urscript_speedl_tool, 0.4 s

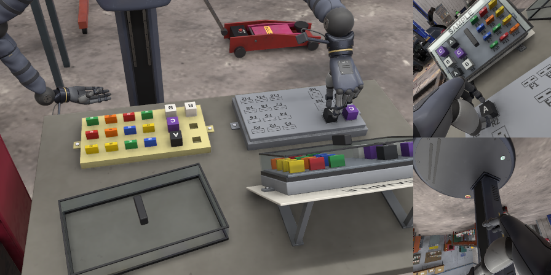R -409 1062 1320, 97 -20 15, 7 80 60, 96, tips 15 -12 123, 21 106 124, 4 106 125, -13 107 122, -28 104 102. L 338 730 848, -1 100 -5, -17 4 98, 16, tips 15 -25 124, 16 -67 126, 7 -45 63, -10 -42 56, -22 -42 51. Base. Camera 1666, 0 70 71, 100 0 0

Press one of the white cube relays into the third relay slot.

speedl(in_tool([0.000, 0.000, 0.000, 0.00, 0.00, 0.00]), a=5) # right
rq_move(0) # right
set_thumb([0.000, 0.000, 0.000]) # right
set_index([0.000, 0.000, 0.000]) # right
set_middle([0.000, 0.000, 0.000]) # right
set_ring([0.000, 0.000, 0.000]) # right
set_little([0.000, 0.000, 0.000]) # right
speedl(in_tool([0.188, 0.053, -0.061, 0.00, 0.00, 0.00]), a=5) # left
rq_move(201) # left
set_thumb([-0.001, 0.005, 0.000]) # left
set_index([0.000, -0.007, 0.001]) # left
set_middle([0.000, 0.002, 0.017]) # left
set_ring([0.001, 0.004, 0.015]) # left
set_little([0.000, 0.004, 0.011]) # left
set_base([0.000, 0.000, 0.000])
